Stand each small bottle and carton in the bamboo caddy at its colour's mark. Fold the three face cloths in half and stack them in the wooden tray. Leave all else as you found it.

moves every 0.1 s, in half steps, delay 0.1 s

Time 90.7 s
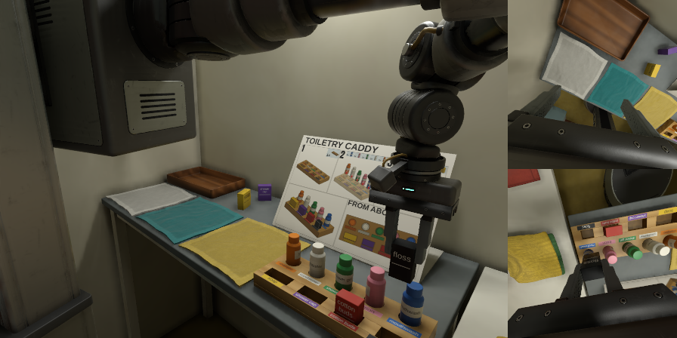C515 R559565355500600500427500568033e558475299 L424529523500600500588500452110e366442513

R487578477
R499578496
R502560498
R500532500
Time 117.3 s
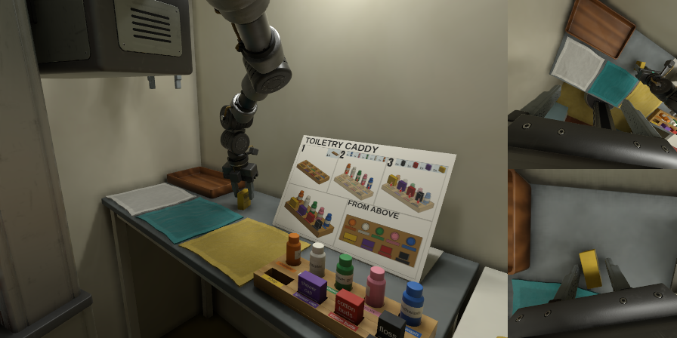C515 R492594503511596525591500458044e510489445 L424501523500600500588500452110e366415513

R500500498500500500497
hold
hold
R500500500500500500497
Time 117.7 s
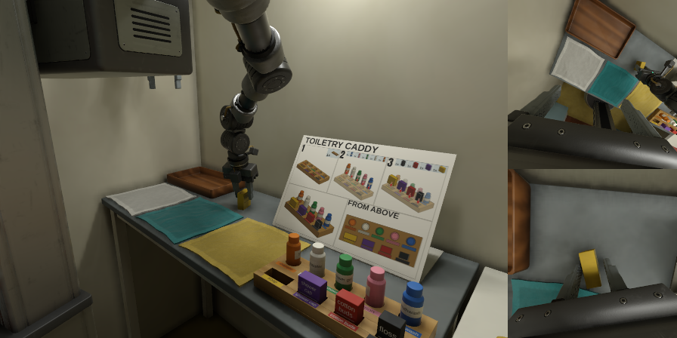C515 R492594503512596525591500458041e510489445 L424501523500600500588500452110e366415513

hold
R500500500500500500497
hold
R500498500500500500497
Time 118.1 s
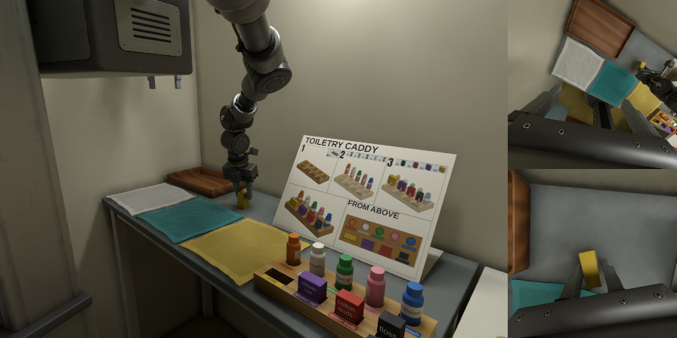C515 R492595503512596525591500458035e510489445 L424501523500600500588500452110e366415513

hold
R500500500500500500497
hold
R500500500500500500497
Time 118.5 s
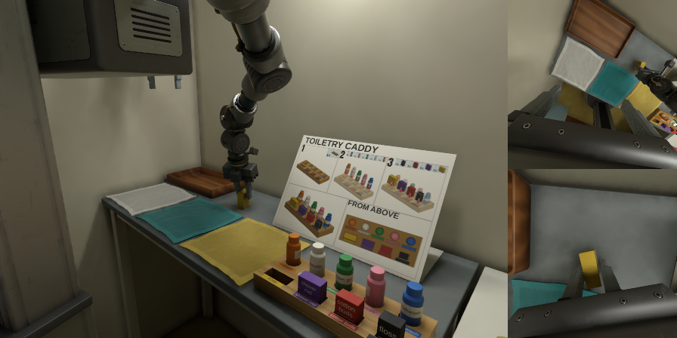C515 R492594503512596525591500458029e510489445 L424501523500600500588500452110e366415513

hold
R500500500500500500497
hold
R500500498500500500497
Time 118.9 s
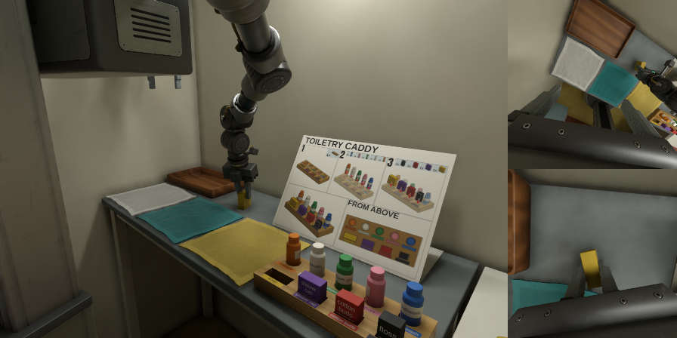C515 R492594503512596525591500458024e510489445 L424501523500600500588500452110e366415513

hold
hold
R500500500
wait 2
R495488495
R491474486500498500500
R487460466500492500500
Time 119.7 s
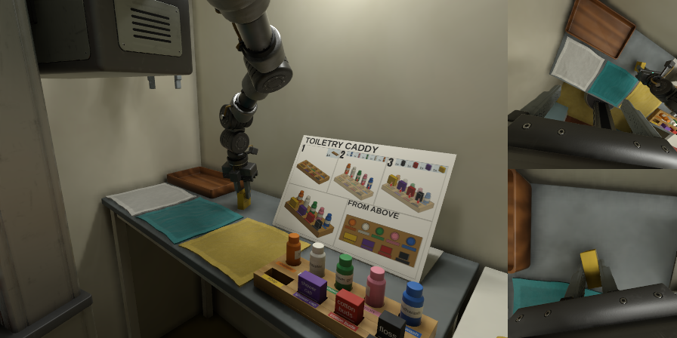C515 R492593502511596525591500458024e510488445 L424501523500600500588500452110e366415513

R488456444500486500500
R489464422500478500500e568462489
R494478406500470500500e568470482
R496486399500466500500
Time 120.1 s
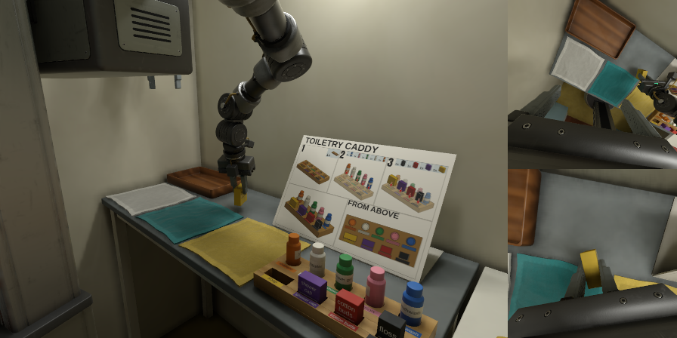C515 R489586491509596526595500469024e521481444 L424501523500600500588500452110e366415513

R496490399500466500500
R496490399500466500500
R496490399498466500500e560508460
R500490400498466500500
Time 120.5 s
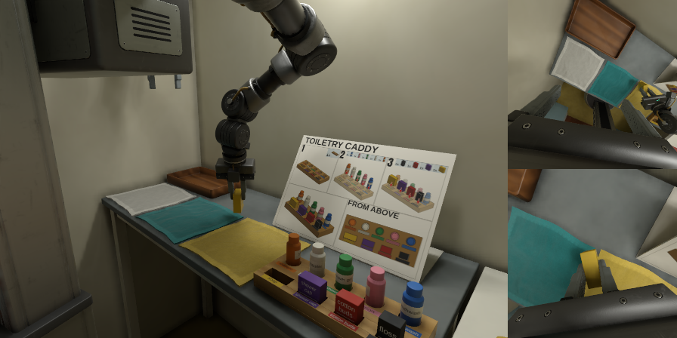C515 R489583470503596528600500492024e534478439 L424501523500600500588500452110e366415513

R504492400500464502500e559518446
R507494403500462502500e563520438
R509496406500460500500e560522436
R508498408500460500500e557526427
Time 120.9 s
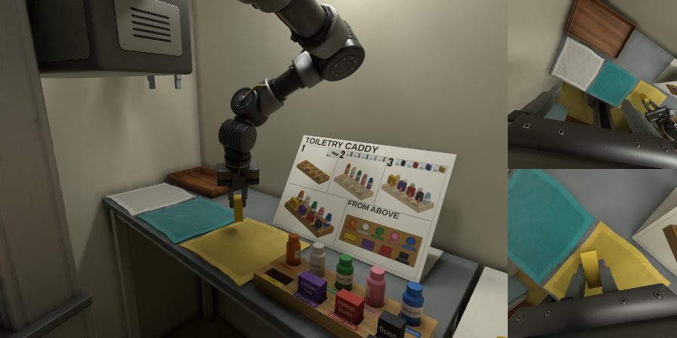C515 R489582450495596527598500518024e546481428 L424501523500600500588500452110e366415513

R509498406500460500500e556522422
R509496406498462500500e555528412
R509496406498462500500e552528405
R509498404500462500500e550520405
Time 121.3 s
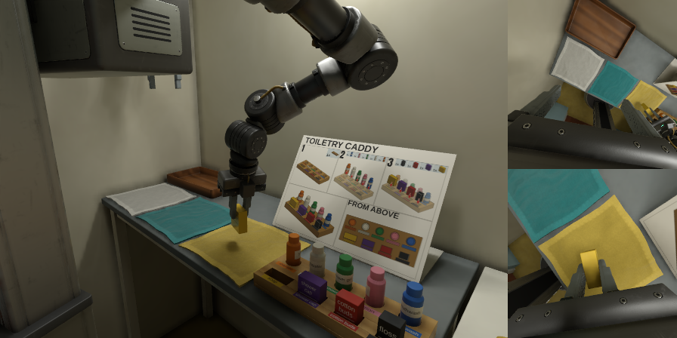C515 R491581431488596525590500544024e558486413 L424501523500600500588500452110e366415513

R513498405500462500500e548510404
R525498405500468502500e550506380
R541498411500476500500e551502356
R557498412500484500500
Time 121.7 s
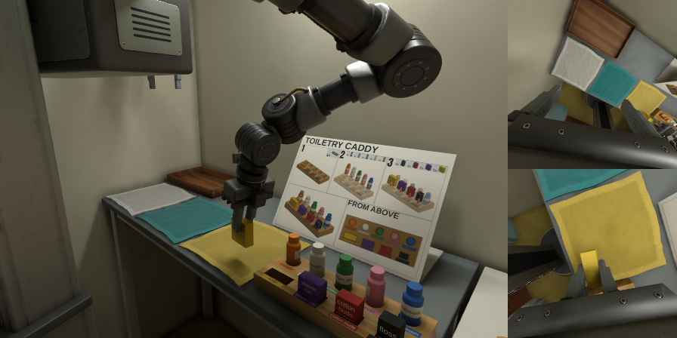C515 R495581413483596521577500563024e567489393 L424501523500600500588500452110e366415513

R564498418500488500500
R567500421500492500500
R564504426500492500500
R550512442
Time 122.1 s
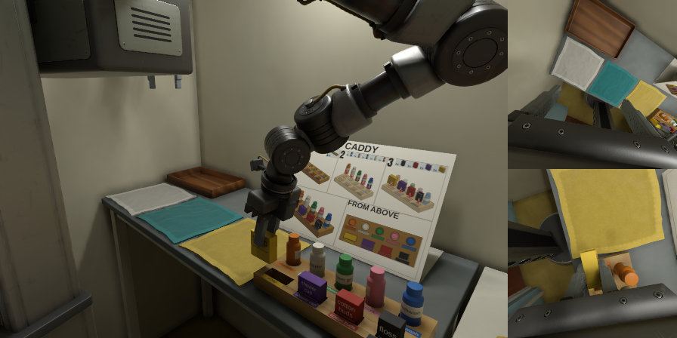C515 R508581396481596520572500569024e575484364 L424501523500600500588500452110e366415513

R534518458500496500500
R519514480
hold
hold
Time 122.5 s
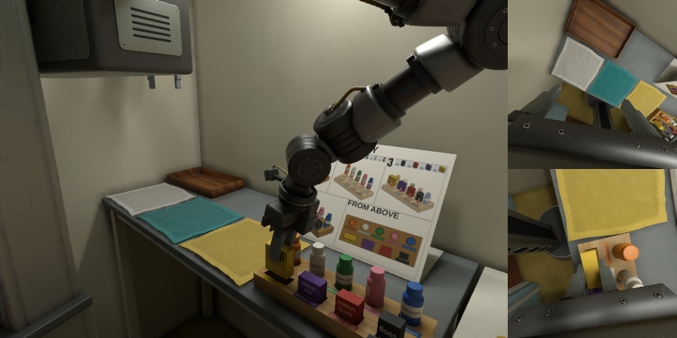C515 R514583389481596519570500571024e576480350 L424501523500600500588500452110e366415513

hold
hold
R498504498
R496508499
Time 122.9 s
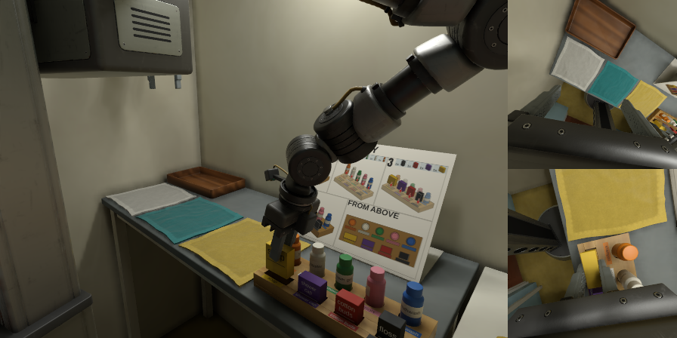C515 R514583389481596519570500571024e576480350 L424501523500600500588500452110e366415513

R498512500
R500514502
R500516500
R498520500
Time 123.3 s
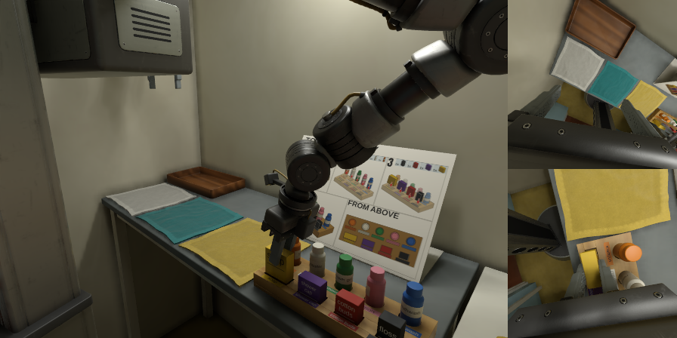C515 R514586389481596519570500571024e575482351 L424501523500600500588500452110e366415513

R498522500e496512509
R500522500e495512511
R500520498e496510507
R500516500e497510503
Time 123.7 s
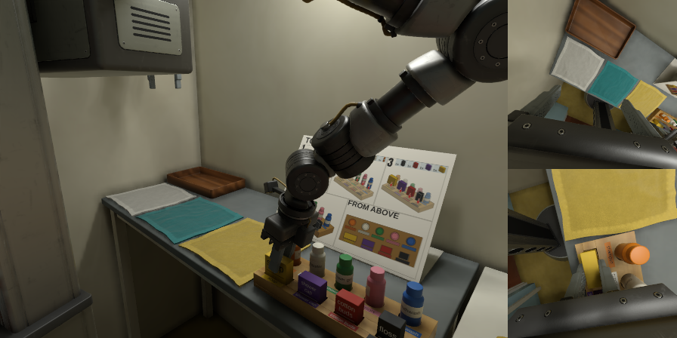C515 R514590389481596519570500571024e575484352 L424501523500600500588500452110e366415513

R500508500e500504500
Re500502502
R500500498
hold
hold
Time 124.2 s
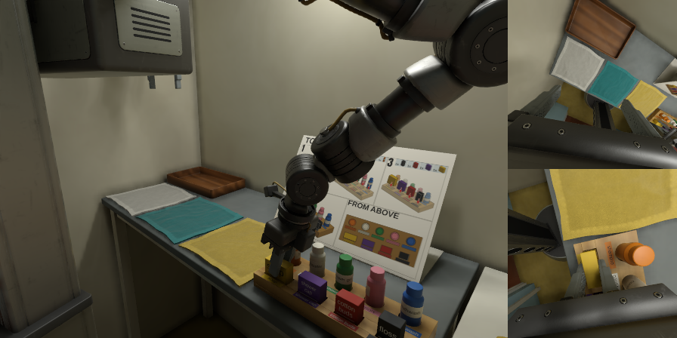C515 R514592389481596519570500571024e574485353 L424501523500600500588500452110e366415513

hold
R500500500500500500512
hold
hold
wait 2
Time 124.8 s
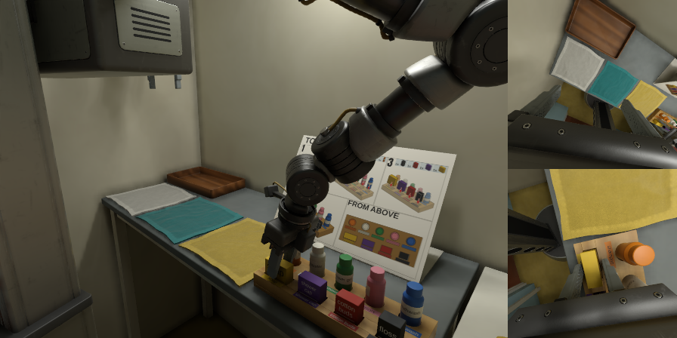C515 R514592389481596519570500571036e574485353 L424501523500600500588500452110e366415513

hold
R498488500 L508512490500508500460e510498500
R498476500 L517528477500516500460e520502502
R500462500 L529546463500526500460
R500454502 L537560455500532500462
R496450509498500498500 L542566448500536500500
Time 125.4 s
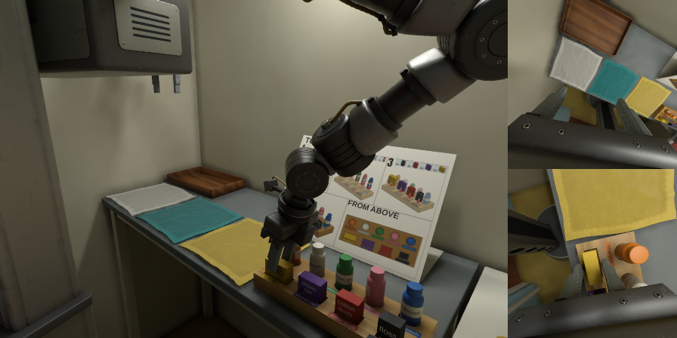C515 R513588389481596519570500571036e575483352 L427506519500600500582500443083e370416514

R488458518497500497500 L543568446500538500500
R477474530493500494500 L543568446500538500500
R471492537492500492500 L542568448500538498500e563538504
R468500542492498492500 L542566450500538498500e561538501
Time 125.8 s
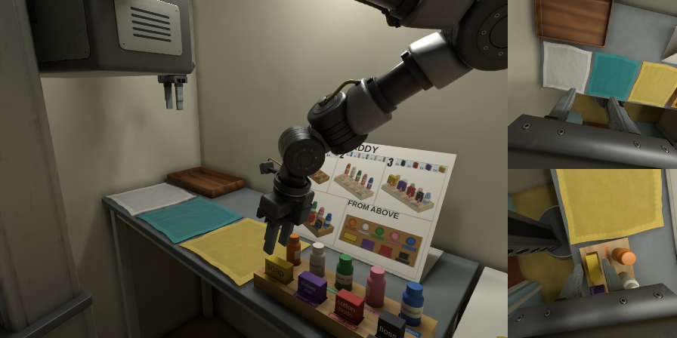C515 R511580392483597517571500571036e576481356 L436520509499600500565501424060e381424516

R468504542492498492500 L542566450498538500500e568542497
R468504542490500490500e469516649 L543566446498538500500e567546493
R472504543490500490500 L540566448500536500500
R484508544492500490500 L540566448500536498500
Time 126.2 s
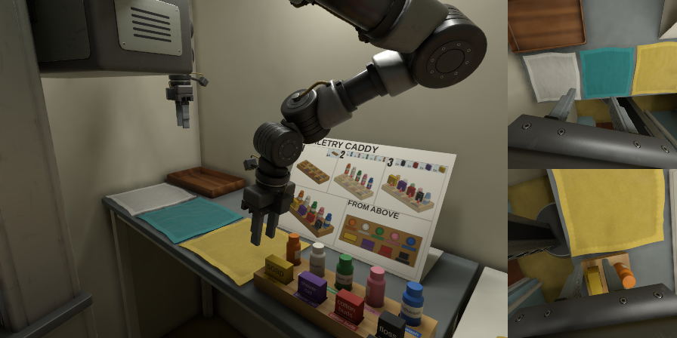C515 R505580400488599511570500571036e572485381 L444533498500600500543500410060e395432516

R497512542494500492500 L540564448500538500500
R510516537493500494500 L540562448500538500500
R517520533495500497500 L539560445500536500500
R524522530497500497500 L539560447500538500500
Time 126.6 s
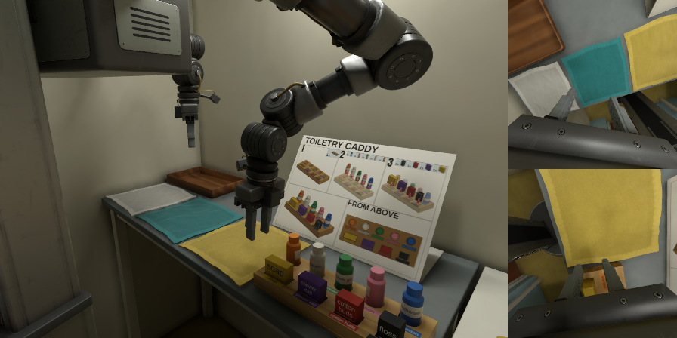C515 R503582409494600506570500572036e566486399 L452546488499600500518500402060e409443513

R524520532497500497500 L536558449502538500500e565542467
R524518532497500495500 L536556451502538500500e566536464
R522518532 L536556449500536500500
R519516525498500498500 L536556449500538502500
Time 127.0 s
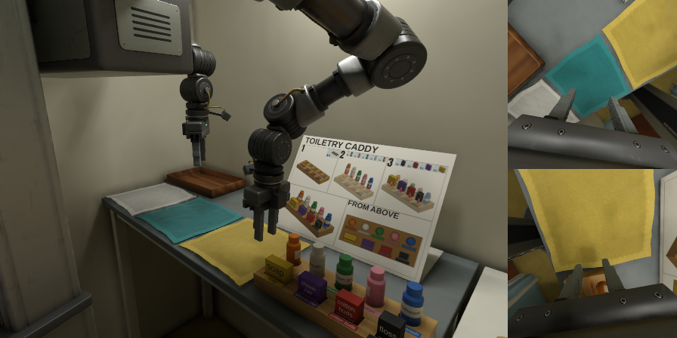C515 R508586415496600504570500572036e565485402 L460558478499600501492501400060e422452506

R514512520498500498500 L536556449500538502500
L537558447502538500500e545564455
R502502502 L536558449502536500500e532574458
L534556450500536500500e524580458
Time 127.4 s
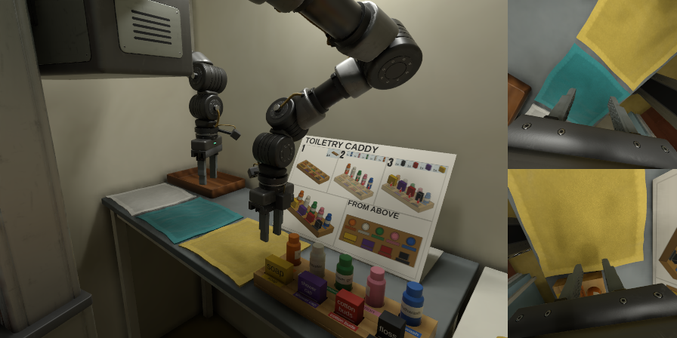C515 R511589419498600503570500572036e564485404 L467570467498600501466500406060e432462498

L536558451500538500500e521582453
L536556449500538500500e522578448
L536556451502536500500e519576443
L530546458502530500500e513564450
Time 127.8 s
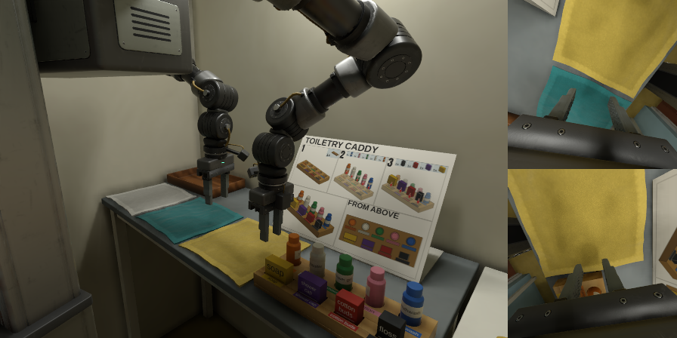C515 R511589419498600503570500571036e564485404 L475581457498600501443500418060e437478488

R500500500 L521534470500522500500e509548461
L510518484500512500500e505526479
hold
hold
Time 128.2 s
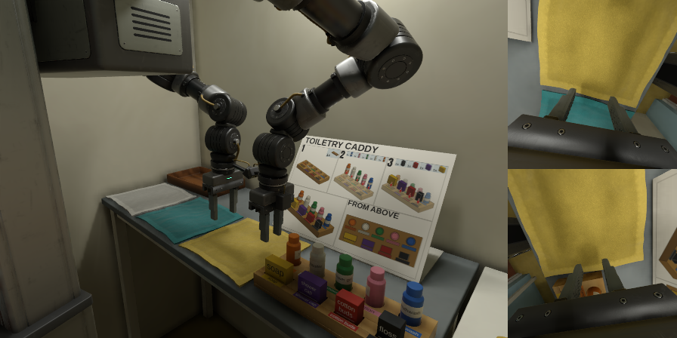C515 R511589419498600503570500571036e564485404 L479589450497600502430499428060e439488480

hold
hold
R499510496500500500524 L502510498
R495524493 L502524498
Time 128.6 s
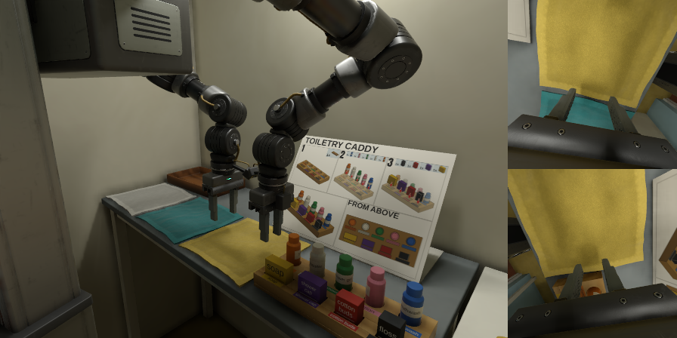C515 R511589419498600503570500572036e564485404 L479589450497600502430500429060e439488480

R497538495 L502538498e494532482
R498544500 L500544498e488542481
R500544500 L500546500
R500540500 L500540500
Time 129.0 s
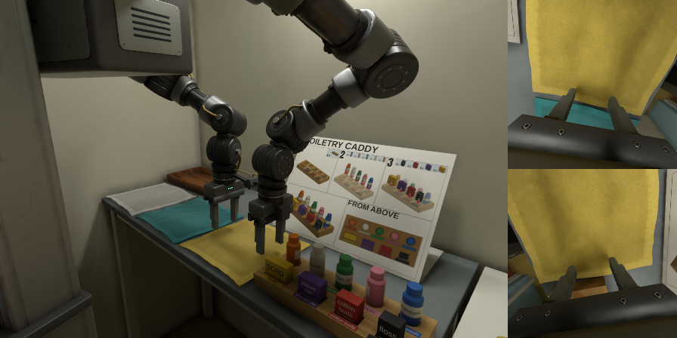C515 R511597418498600503570500571060e562490402 L480597450497600502430500429060e438494477

R500530500 L500530500
R498522498 L500522498e492520488
R498514500 L500516500e490520492
R500510500 L498512500e491518494
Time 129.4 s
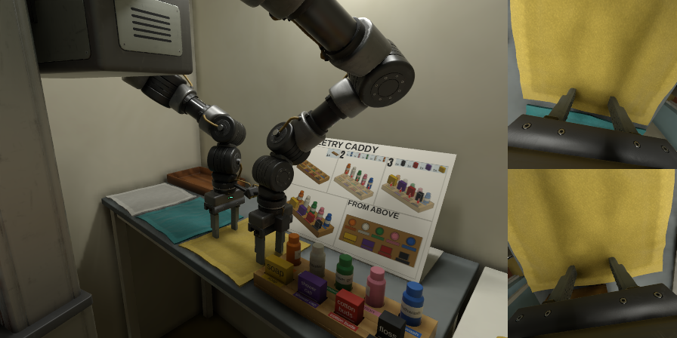C515 R511603418498600503570500571060e561494401 L480603450497600502430500429060e438499474

R500506500 Le495510497
R500506500
hold
hold
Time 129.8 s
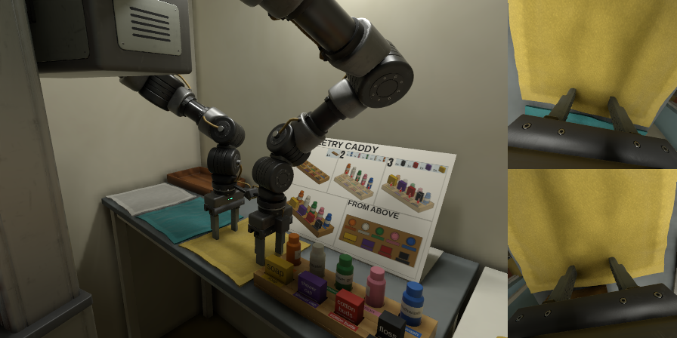C515 R511603418498600502570500572060e560494401 L480603450498600503430500429060e436501473

R500506500500500500497 L498504500500500500497
hold
hold
R500506500500500500497 L500504502500500500497
hold
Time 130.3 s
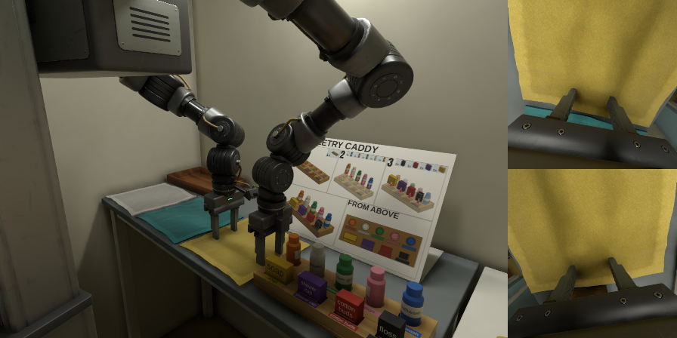C515 R511603418498600502570500572058e560494401 L480603450498600503430500429057e436501473

R500506500500500500497 L500504502500500500497
hold
R500506500500500500497 L500504502500500502497
hold
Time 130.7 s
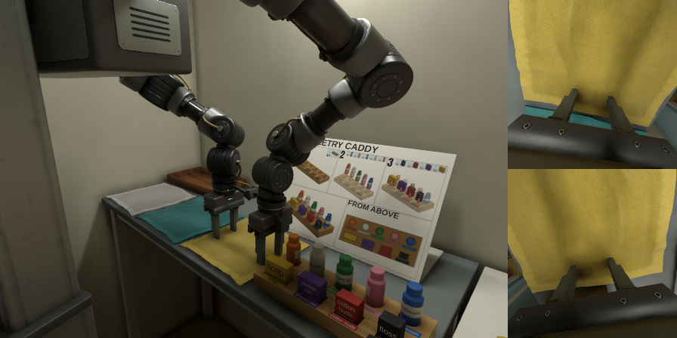C515 R511603418498600502570500572054e560494401 L480603450498600503430500429053e436501473

R502506500500500500497 L500504502500500500497
hold
R502506500500500500497 L498504502500500500497
hold
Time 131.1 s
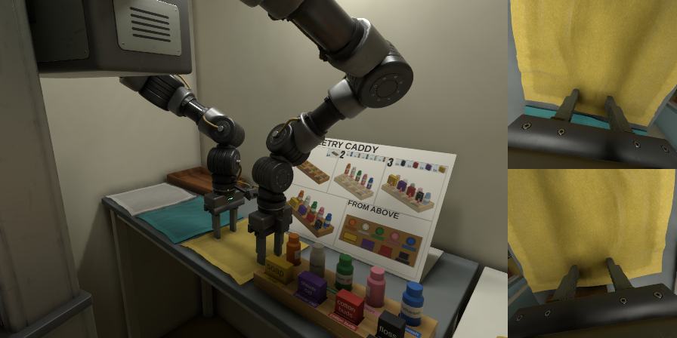C515 R511603418498600502570500572051e560494401 L480603450498600502430500429049e436501473

R500506500500500500497 L500506502500500500497
hold
R500506500500500500497 L500504502500500500497
hold
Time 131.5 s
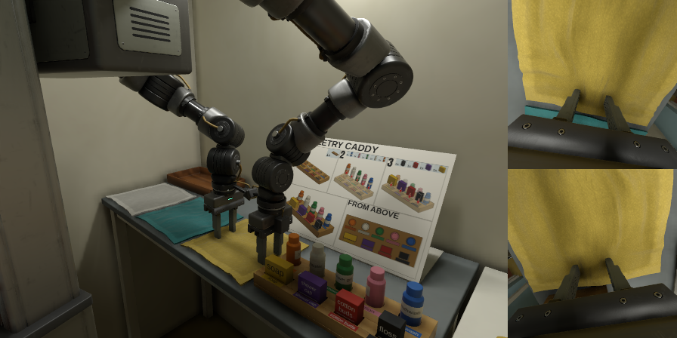C515 R511603418498600502570500572047e560494401 L480603450498600502430500429045e436501473

R502506500500500500497 L500504502500500502497
hold
R500506500500500500497 L498504500500500500497
hold
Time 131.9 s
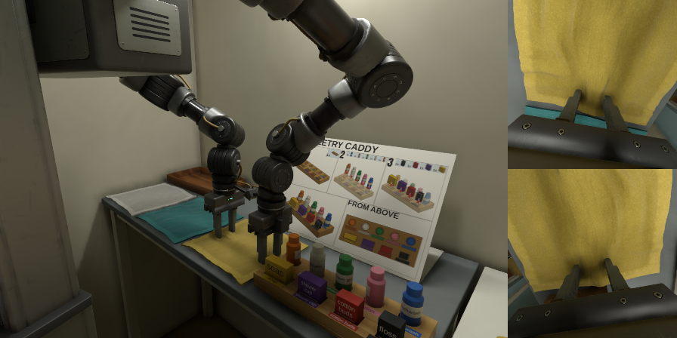C515 R511603418498600502570500572044e560494401 L480603450498600502430500429040e436501473

R500506500500500500497 L498506500500500500497
hold
R502506500500500500497 L500504502500500502497
hold
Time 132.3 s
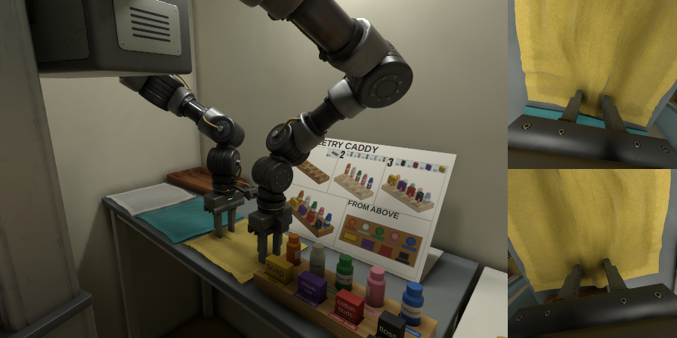C515 R511603418498600502570500572041e560494402 L480603450498600503430500429036e436501473

R502506500500500500497 L500504502500500500497
hold
R500506500500500500497 L498504500500500500497
hold
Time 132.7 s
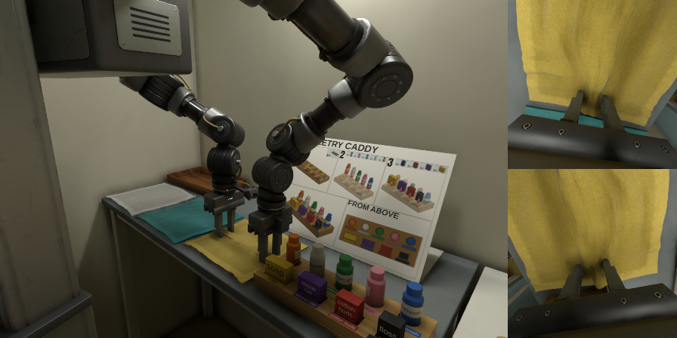C515 R511603418498600502570500572037e560494402 L480603450498600502430500429032e436501473

R500506500500500500497 L500506502500500502497
hold
R500506498500500500497 L500504502500498500497
hold
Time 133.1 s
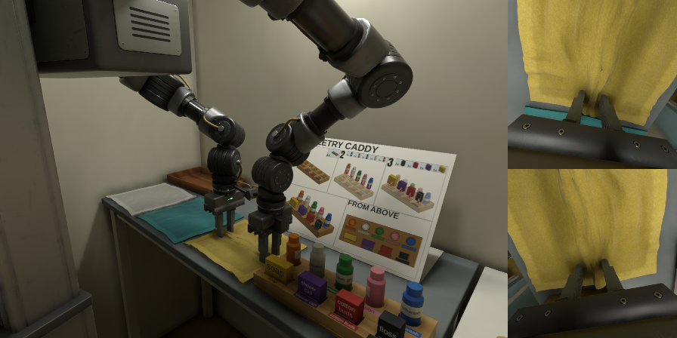C515 R510603418498600502570500572034e560494402 L480603450497600502430500429028e436501473

R502506500500500500497 L498506500500500500497
hold
R502506500500500500497 L498504500500500500497
hold
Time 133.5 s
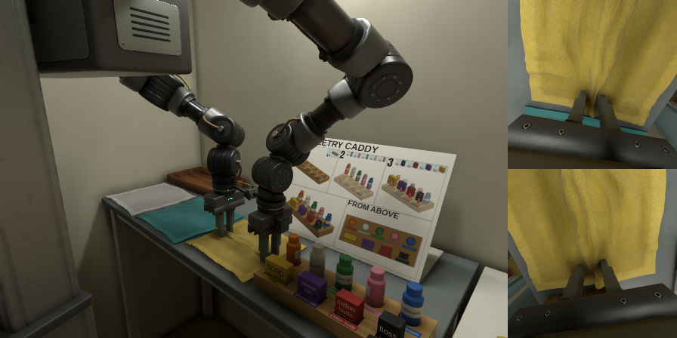C515 R510603418498600502570500572030e560494401 L480603450498600503430500429023e436501473

R502506500500500500497 L500504502500500502497
hold
R500506498500500500497 L500504502500500500497
hold
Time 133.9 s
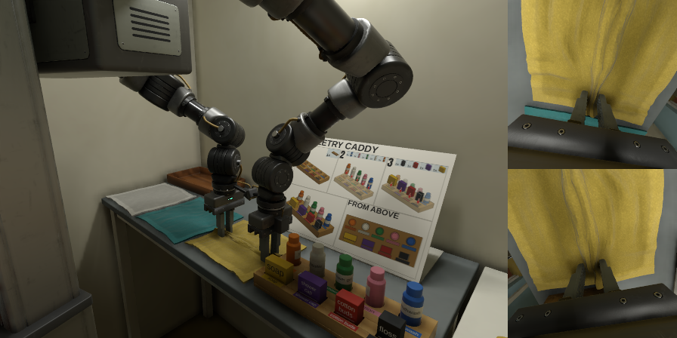C515 R511603418498600502570500572027e560494401 L480603450497600502430500429019e436501473

R500506498500500500497 L498506502500500500497
hold
R502506498500500502497 L498504500500500502497
hold
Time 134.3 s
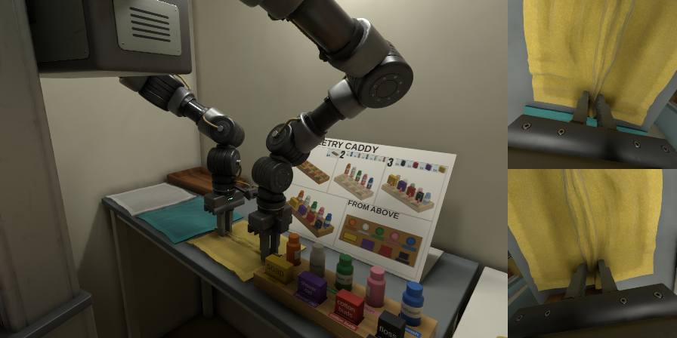C515 R510603418498600503570499572023e560494401 L480603450498600502430500429015e436501473

R502506500500500500497 L500506502500500500497
hold
R500506498498500500497
hold
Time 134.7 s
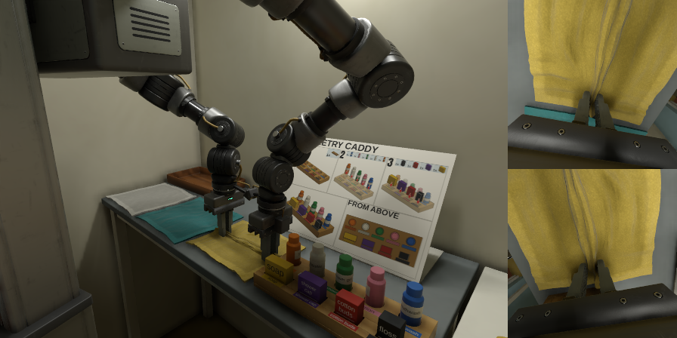C515 R511603418498600503570500572019e560494401 L480603450498600502430500429011e436501473

R500506498500500500497
hold
R500506498500500500497
hold
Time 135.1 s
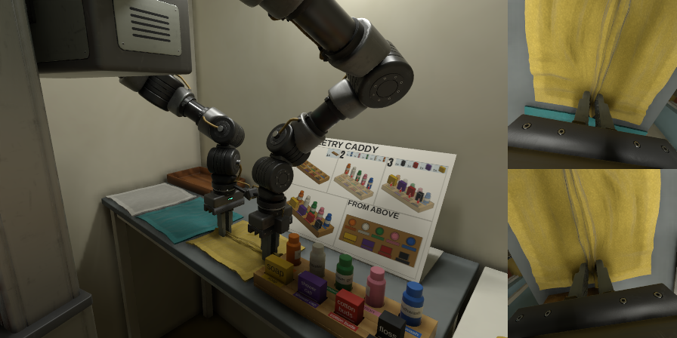C515 R511603418498600503570500572016e560494401 L480603450498600502430500429011e436501473

R502506500498500500497
hold
hold
R502498500500500500496e501494504 L498496502500500500497
